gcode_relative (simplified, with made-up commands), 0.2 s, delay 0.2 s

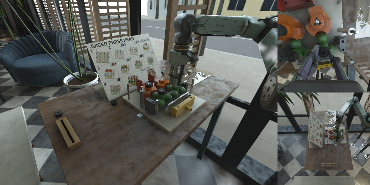R 588 -33 114, -1 0 -100, -19 -98 0, 29. Base. Camera 273 478 422, 64 -55 -54, -66 -75 -1

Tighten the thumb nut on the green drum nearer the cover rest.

G91 G1 X0.5 Y0.6 Z-0.1 A-0.4 B-0.3 C-22.5 S20.3
